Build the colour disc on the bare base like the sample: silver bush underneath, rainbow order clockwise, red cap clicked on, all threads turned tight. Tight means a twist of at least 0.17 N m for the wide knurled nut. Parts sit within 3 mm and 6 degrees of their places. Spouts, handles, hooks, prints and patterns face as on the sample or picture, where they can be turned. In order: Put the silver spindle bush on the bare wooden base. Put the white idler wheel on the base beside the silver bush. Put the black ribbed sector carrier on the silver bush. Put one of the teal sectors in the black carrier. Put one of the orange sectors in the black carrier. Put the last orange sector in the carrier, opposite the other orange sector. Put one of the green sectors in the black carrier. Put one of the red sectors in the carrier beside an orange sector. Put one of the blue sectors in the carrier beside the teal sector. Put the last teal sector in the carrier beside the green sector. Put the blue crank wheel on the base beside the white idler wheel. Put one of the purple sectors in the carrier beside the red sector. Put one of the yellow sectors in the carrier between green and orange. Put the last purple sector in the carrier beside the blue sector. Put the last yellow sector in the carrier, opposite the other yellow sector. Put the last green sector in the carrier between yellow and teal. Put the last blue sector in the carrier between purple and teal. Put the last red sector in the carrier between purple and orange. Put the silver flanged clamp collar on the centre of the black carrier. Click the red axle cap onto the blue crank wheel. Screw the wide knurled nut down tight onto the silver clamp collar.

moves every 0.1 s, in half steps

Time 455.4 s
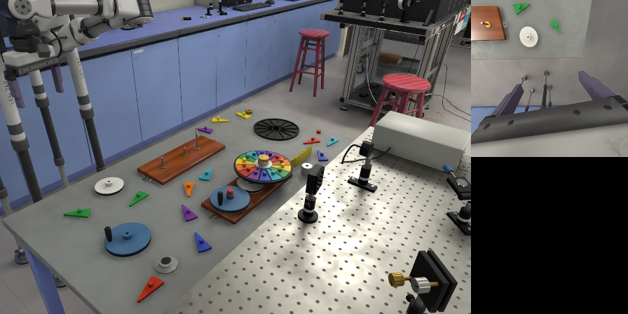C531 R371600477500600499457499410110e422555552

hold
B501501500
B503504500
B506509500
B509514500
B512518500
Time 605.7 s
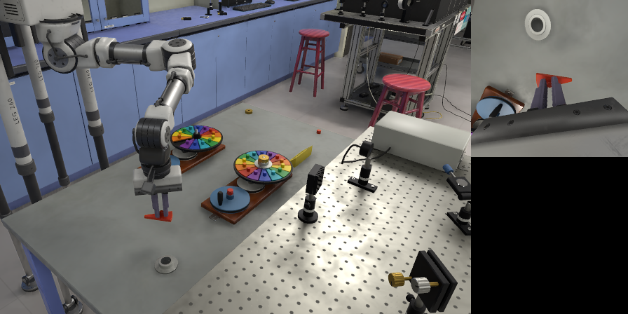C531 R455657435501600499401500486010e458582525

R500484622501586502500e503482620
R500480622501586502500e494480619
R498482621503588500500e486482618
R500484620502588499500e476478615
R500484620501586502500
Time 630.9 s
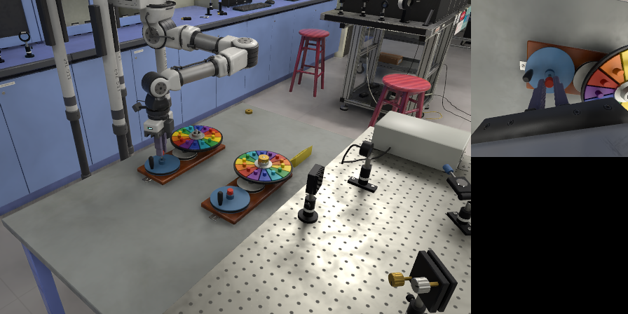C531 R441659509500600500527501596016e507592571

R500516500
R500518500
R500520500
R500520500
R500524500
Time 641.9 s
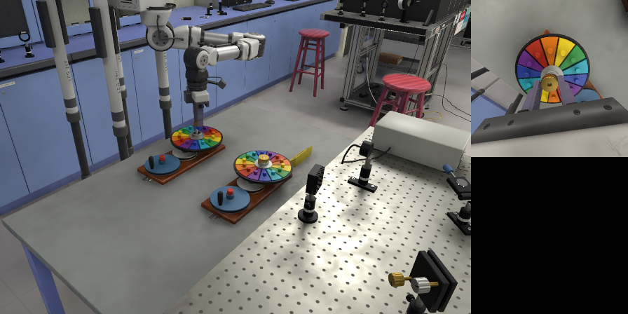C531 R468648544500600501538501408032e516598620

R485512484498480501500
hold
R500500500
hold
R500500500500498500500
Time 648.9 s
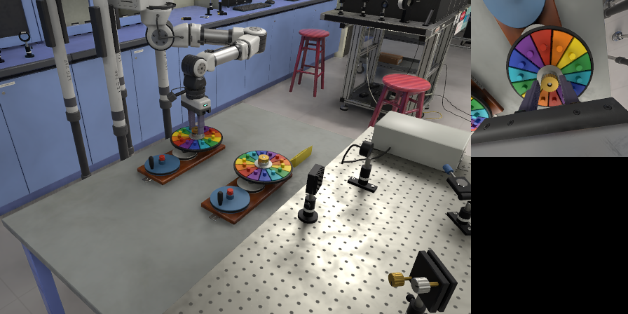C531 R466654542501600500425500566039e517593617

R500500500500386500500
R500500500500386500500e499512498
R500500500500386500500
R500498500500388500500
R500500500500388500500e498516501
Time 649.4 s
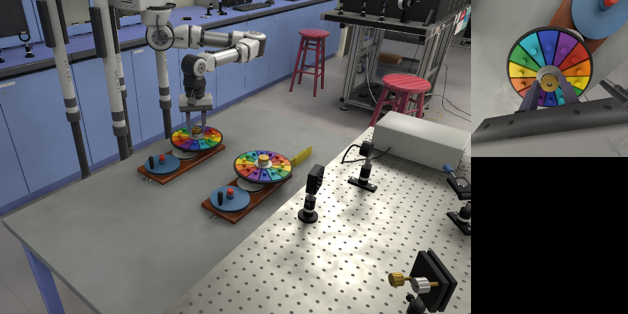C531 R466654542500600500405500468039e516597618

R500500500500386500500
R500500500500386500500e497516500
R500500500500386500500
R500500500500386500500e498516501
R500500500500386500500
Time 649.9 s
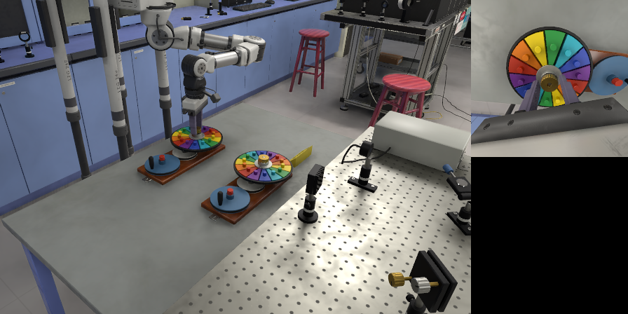C531 R466654542500600500480500402039e516601618

R500500500500386500500
R500500500500386500500e496520501
R500500500500390500500
R500500500500424500500
R500500500500468500500
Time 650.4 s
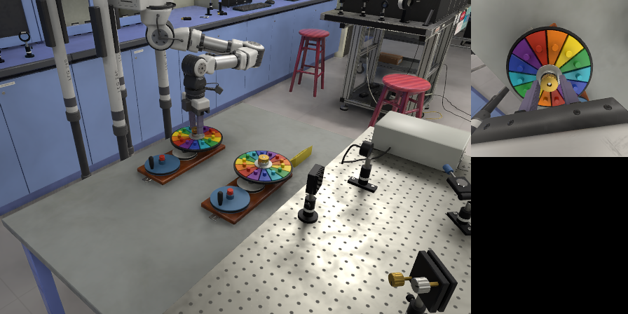C531 R466654542500600500561500421039e515607618

hold
R500500500500500500489
hold
hold
hold
hold
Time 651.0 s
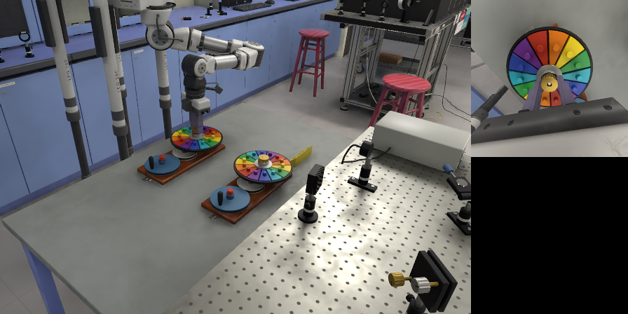C531 R466654542500600500562500421030e515607618

R500500500500500500496
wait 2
R500500500500546500500e503482498
R500500500500594500500
R500500500500612500500
R500500500500612500500
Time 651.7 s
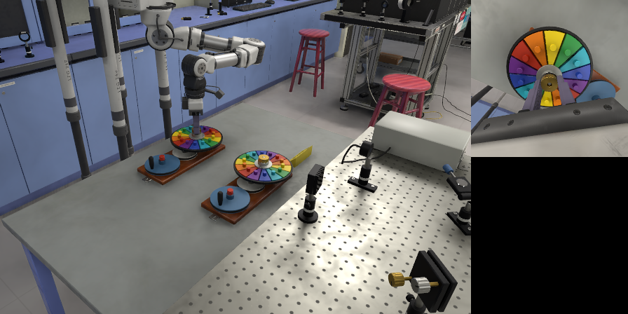C531 R466654542500600500513500401030e515603618

R500500500500614500500e503478498
R500500500500614500500
R500500500500614500500
R500500500500614500500e503480500
R500500500500614500500
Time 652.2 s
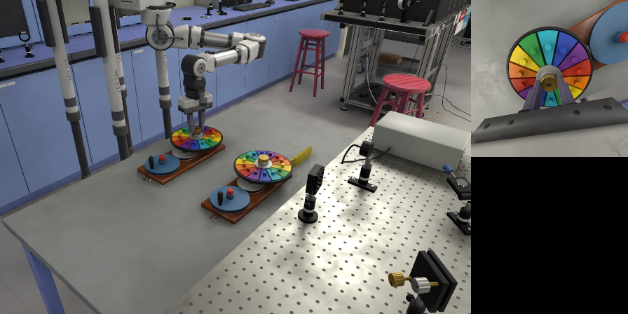C531 R466654542500600500415500448030e516598618

R500500500500614500500
R500500500501614502500e504480502
R500500500501614502500
R500500500500612500500
R500500500500612500500
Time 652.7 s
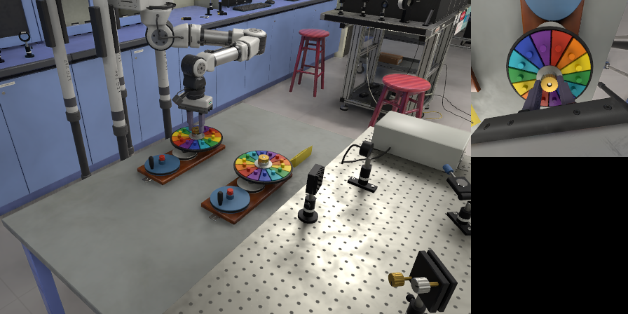C531 R466654542500600500407500537030e517594617

R501500502501614502500e501484502
R501500502500614500500
R501500502500614500500
R501500502500614500500
R500500500500614500500e502480499
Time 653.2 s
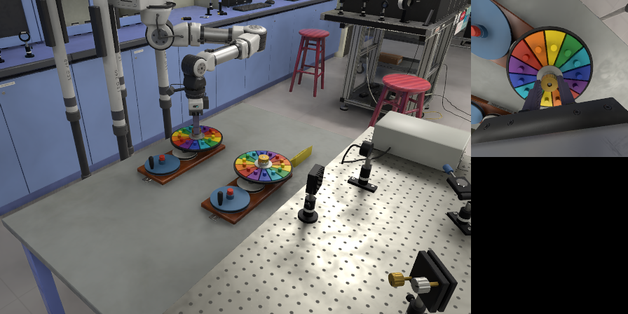C531 R466654542500600500486500599030e517591617

R500500500500612500500
R500500500500614500500
R501502502500614500500
R500502500500614500500
R502502499500614500500e499486496
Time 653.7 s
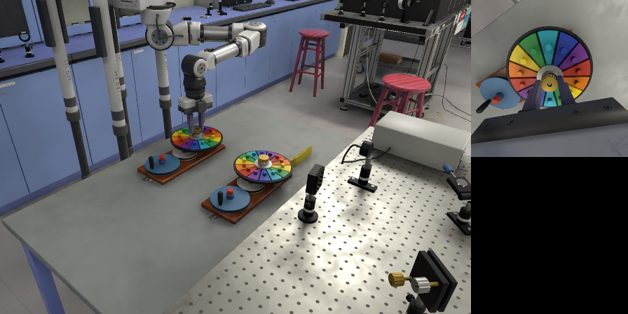C531 R466654542500600500584500554030e517588617

R500502500500614500500
R500502500500612500500
R500502500500612500500
R500502500500606500500e499486496
R500502500500568500500
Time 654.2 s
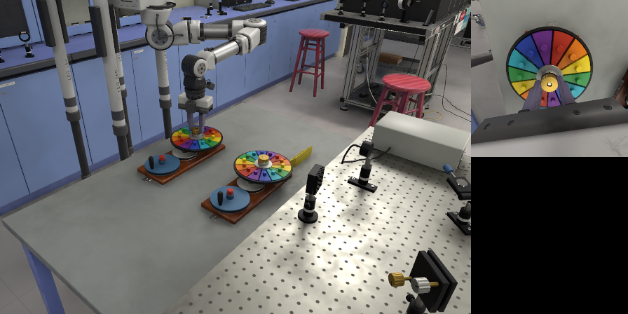C531 R466654542500600500592500460030e517585617

R500502500500526500500
hold
hold
R500502500500500500510
R500502500500500500509
hold
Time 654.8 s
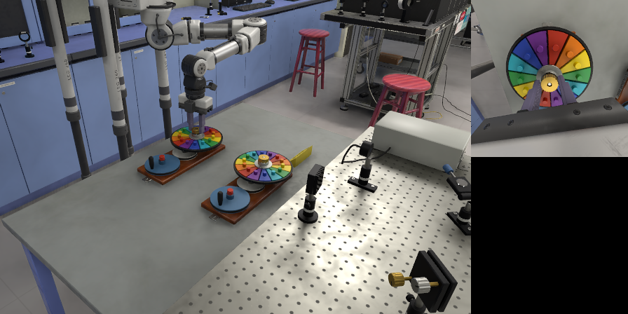C531 R466654542500600500589500455033e517584616

R500500500
R500498500500492500500
R500498500500452500500
R500500500500410500500
R500500500500390500500e499508498
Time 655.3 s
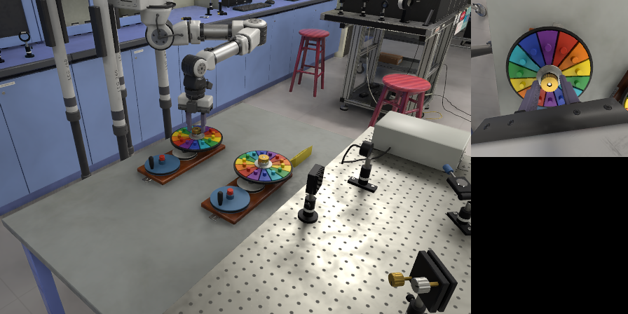C531 R466654542500600500599500487039e517586617

R500500500500388500500
R500500500500388500500
R500502500500386500500e500510500
R500500500500386500500
R500500500500386500500
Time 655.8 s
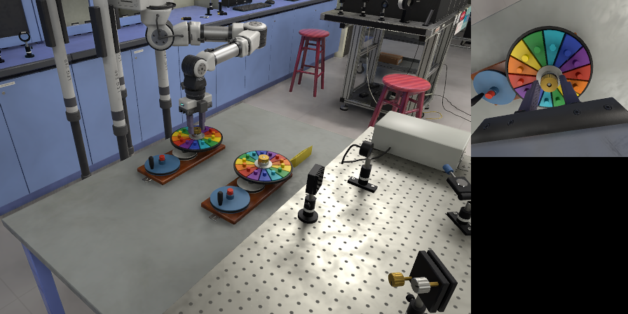C531 R466655542500600500562500579039e517588617

R500500500500386500500e499508498
R500500500502386499500
R500500500502388499500
R500500500500388500500
R500500500500386500500e500510503
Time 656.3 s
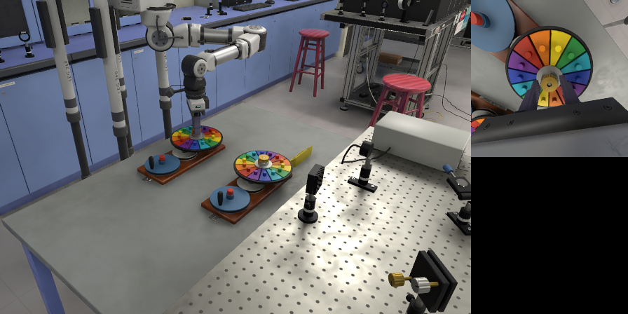C531 R466654542500600500463500593039e517592617

R500500500500386500500
R500500500500386500500
R500500500500386500500e500514503
R500500500502388499500
R500500500502388499500
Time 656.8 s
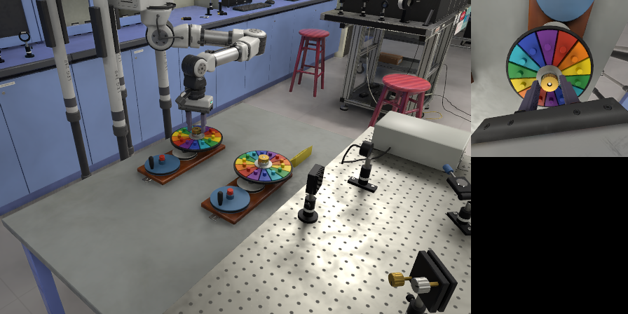C531 R466654542500600500401500515039e517595618

R499500498500386500500e500516503
R500500500500386500500
R500500500500386500500
R502500499500386500500e497514500
R500500500500386500500
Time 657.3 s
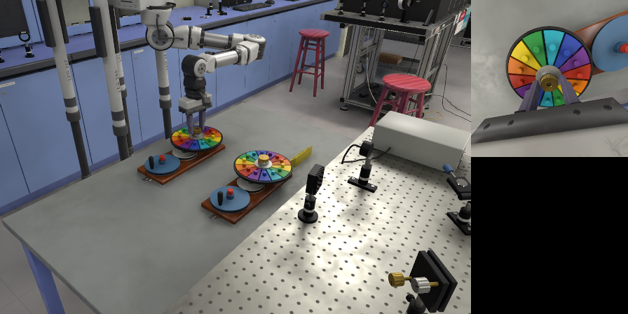C531 R466654542500600500430500429039e516600618

R500500500500388500500
R500500500500388500500e497520502
R500500500500386500500
R500500500502386499500
R500500500500394500500e495518497
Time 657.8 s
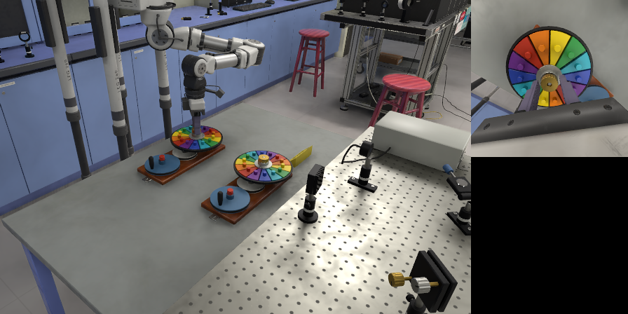C531 R466654542500600500535500407039e515605618

R500500500500432500500
R500500500
hold
R500500500500500500489
hold
R500500500
hold
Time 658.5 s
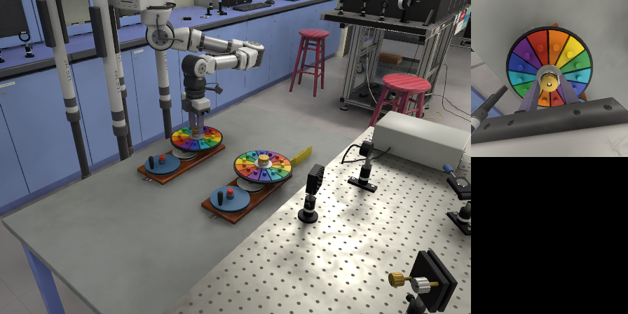C531 R466654542500600500562500421039e515607618

hold
R500500500500500500492
hold
hold
R500500500500500500504
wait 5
R500500500500546500500
R500500500500594500500
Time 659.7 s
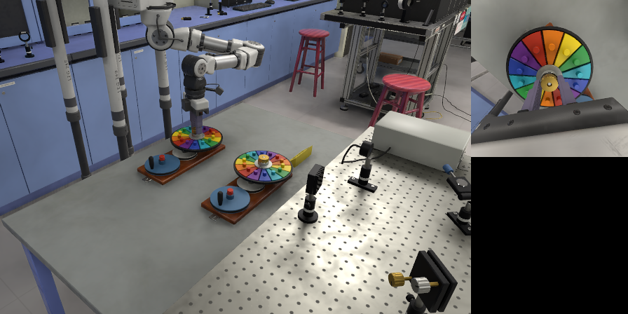C531 R466654542500600500543500410032e515606618

R500500500500612500500e506476501
R500502500500612500500
R500502500500614500500
R500502500500614500500e503478498
R500502500500614500500
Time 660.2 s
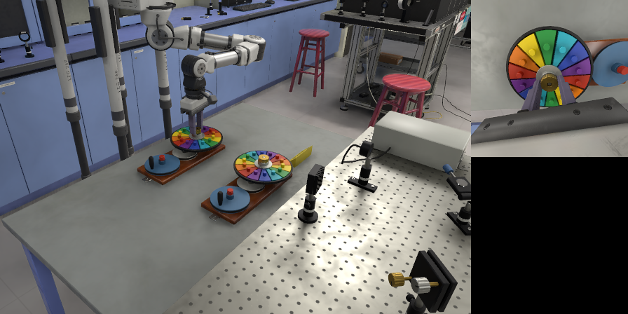C531 R466654542500600500444501417032e516601618

R500502500500614500500
R500502500500614500500e503480500
R500502500500614500500
R500502500501614502500
R500502500501614502500
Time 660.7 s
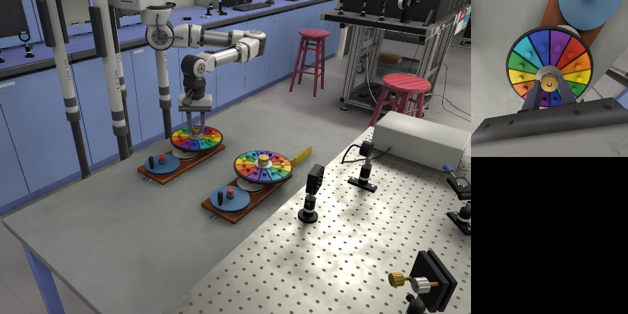C531 R466654542500600500400500507032e517596617

R500502500500614500500e502482499
R500502500498612501500
R500502500501612502500
R500502500501614502500e502482499
R500502500501614502500
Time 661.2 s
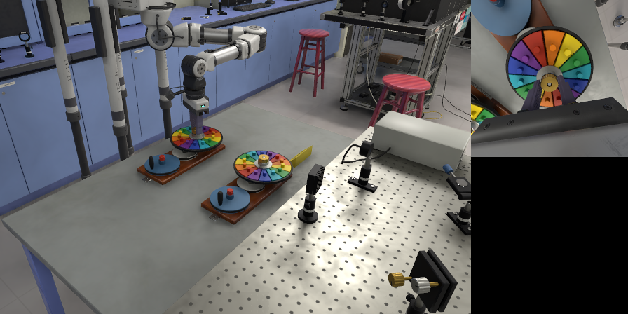C531 R466654542500600500456500590032e517591617

R500502500500614500500
R500502500500614500500
R500502500501614502500
R500502500501614502500e502482499
R500502500500614500500
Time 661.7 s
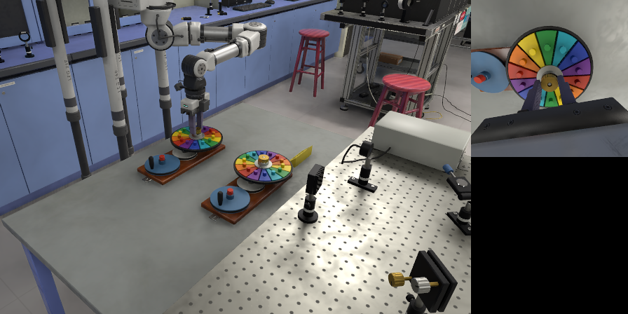C531 R466655542500600500555500583032e517588617

R500502500500614500500
R500502500500612500500
R500502500500612500500
R500502500500614500500e499484496
R500502500500614500500
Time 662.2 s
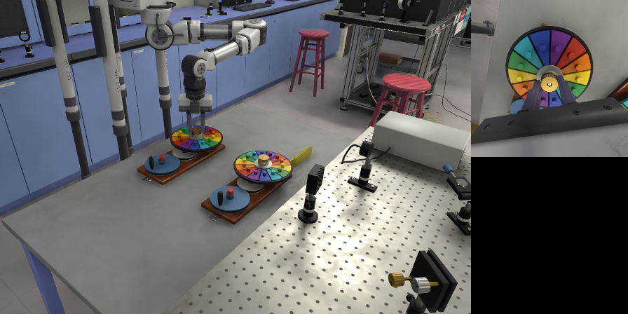C531 R466655542500600500600500495032e517585617

R500502500500606500500
R500502500500568500500
hold
R500502500500504500500
hold
R500502500500500500510
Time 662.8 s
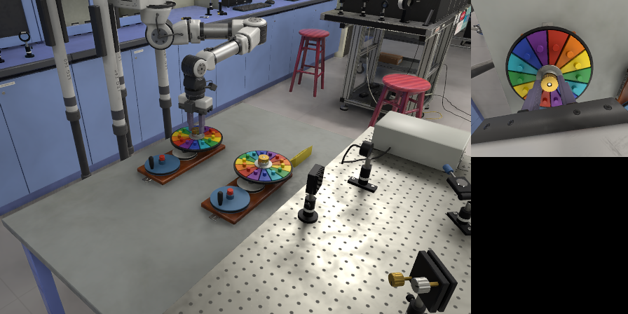C531 R466655542500600500589500455032e517584616

R500502500500500500507
hold
hold
R500500500500490500500
R500498500500452500500
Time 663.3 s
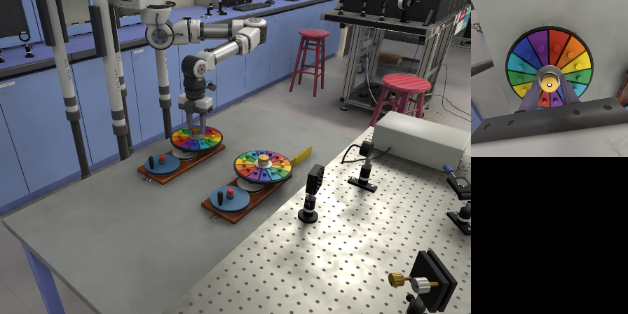C531 R466655542500600500590500457039e517584616

R500500500500412500500e499504498
R500500500500392500500
R500500500500388500500
R500500500500386500500e501510504
R500500500500386500500
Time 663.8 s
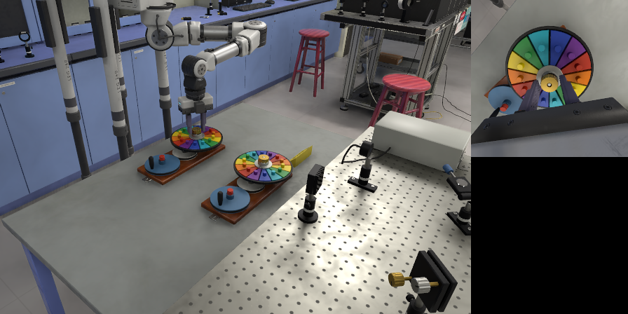C531 R466655542500600500583500556039e517587617

R500500500500386500500
R500500500500386500500e499508498
R500500500502386499500
R500500500502388499500
R500500500500388500500
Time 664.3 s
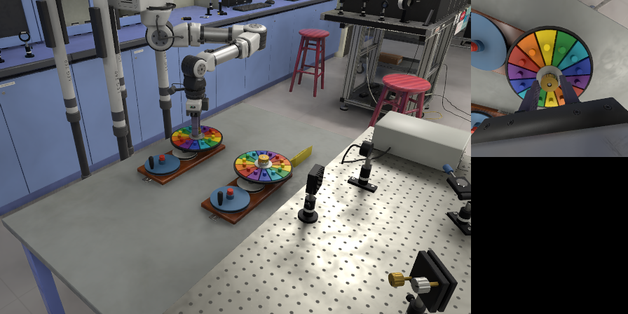C531 R466655542500600500494500600039e517590617

R500500500500386500500e500512503
R500500500500386500500
R500500500500386500500
R500502500500386500500e500512503
R500500500502388499500
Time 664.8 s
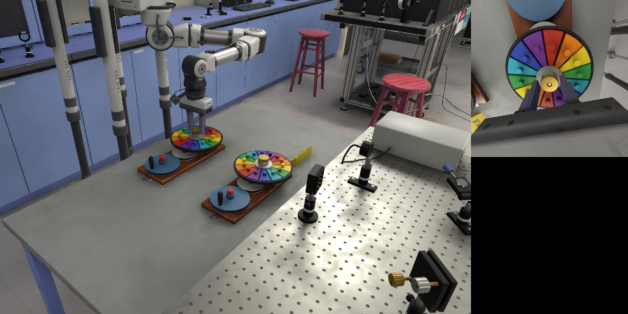C531 R466655542500600500411500545039e517594618

R500500500502388499500
R500500500500386500500
R500500500500386500500e498512501
R500500500500386500500
R500500500500386500500
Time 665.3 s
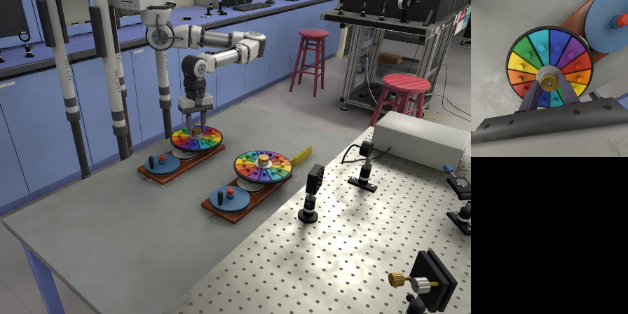C531 R466655542500600500416500445039e516597618

R500500500500386500500
R500500500500388500500e497514500
R500500500502388499500
R500500500502386499500
R500500500500386500500e496522501
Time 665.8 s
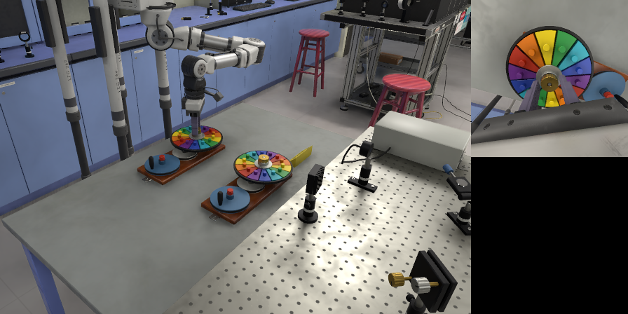C531 R466655542500600501494501400039e516603618

R500500500499386498500
R500500500499394498500
R499500498500434500500e498514501
R500500500500476500500
R500500500500496500500
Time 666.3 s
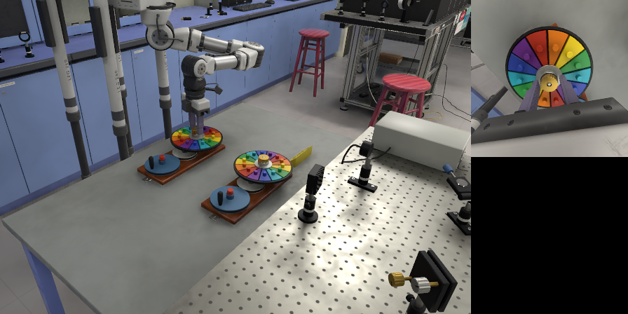C531 R466655542500600500561500421039e515607618

R500500500500500500489
hold
hold
hold
R500500500500500500494
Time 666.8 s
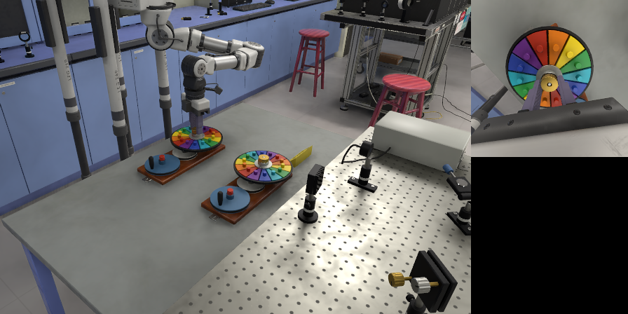C531 R466655542500600500561500421030e515607618

hold
hold
hold
R500500500500546500500
R500500500500592500506e504478499
R500500500500612500500
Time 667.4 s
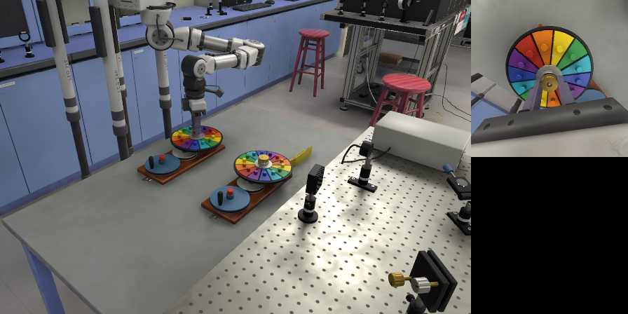C531 R466655542500600500523500403030e515605618

R500500500500614500500
R500502500501614502500e504478499
R500502500501614502500
R500502500500612500500
R500502500500612500500e502478496
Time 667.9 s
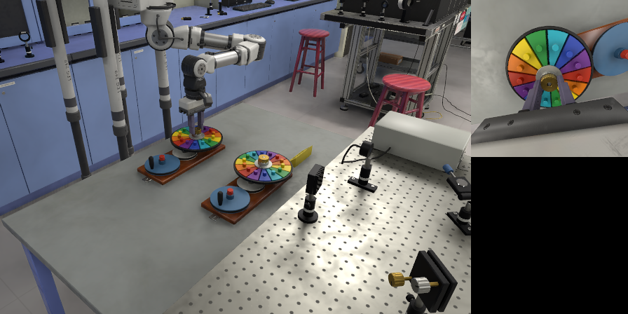C531 R466655542500600500428500431030e516600618

R500502500500614500500
R500502500500614500500
R500502500500614500500
R500502500500614500500e502480499
R500502500500614500500
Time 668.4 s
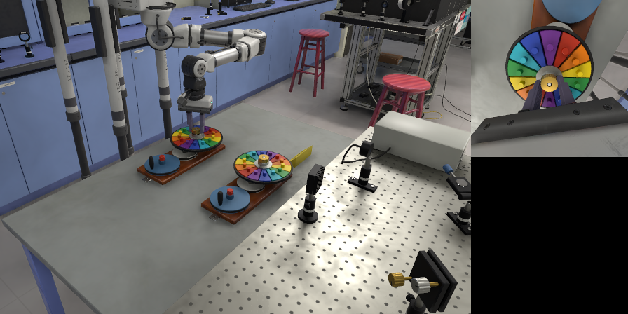C531 R466655542500600500404500528030e517595617

R500502500500614500500
R500502500500614500500
R500502500500614500500
R500502500500612500500e500484497
R500502500500612500500
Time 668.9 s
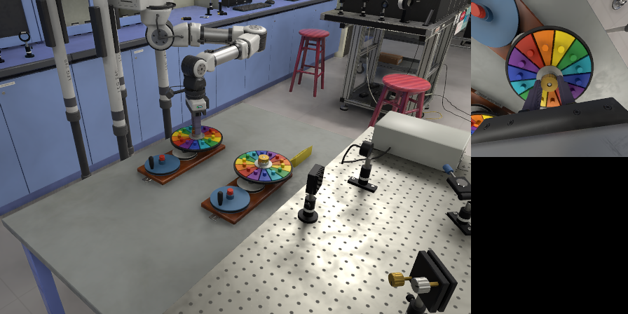C531 R466655542500600500475500597030e517591617

R500502500500614500500
R500502500500614500500e499486496
R500502500500614500500
R500502500500614500500
R500502500500614500500e499488496
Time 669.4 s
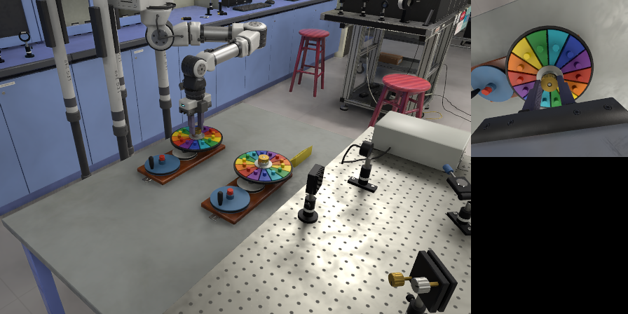C531 R466655542500600500571500570030e517588617

R500502500500614500500
R500502500500614500500
R500502500501614502500
R500502500500614500500e500486500
R500502500500606500500
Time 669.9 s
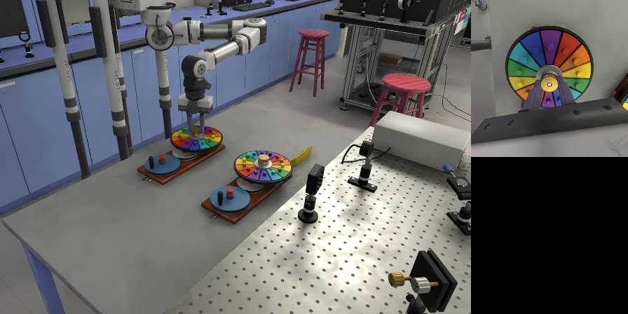C531 R466655542500600500599500484030e517584616

R501502502500566500500
R501502502500524500500
hold
hold
R500502500500500500510
R500502500500500500509
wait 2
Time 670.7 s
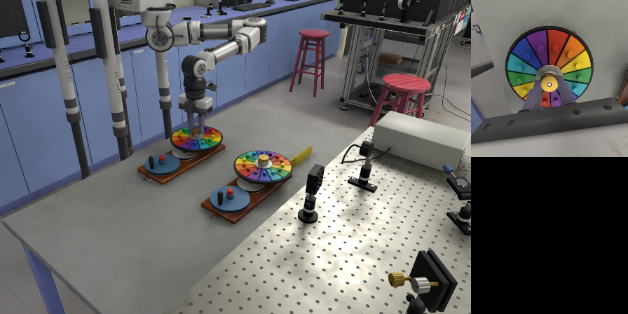C531 R466655542500600500589500455030e517584616

hold
hold
R500500500500492500500
R500500500500454500500
R500500500500412500500
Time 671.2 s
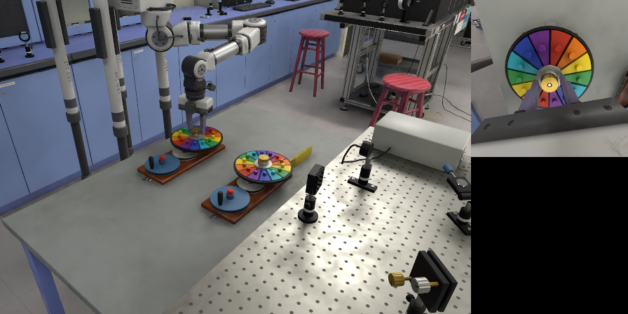C531 R466655542500600500595500468039e517585617

R500500500500390500500e500502500
R500500500500386500500
R500500500502386499500
R500500500500386500500e499510498
R500500500500388500500
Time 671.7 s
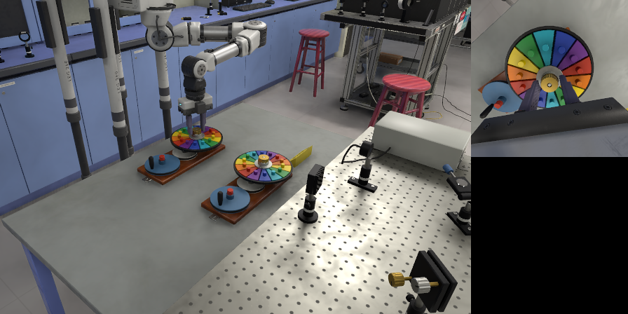C531 R466655542500600500576500565039e517587617

R500498500500388500500e499504498
R500500500500386500500
R500500500500386500500
R500500500500386500500e499510498
R500500500502386499500
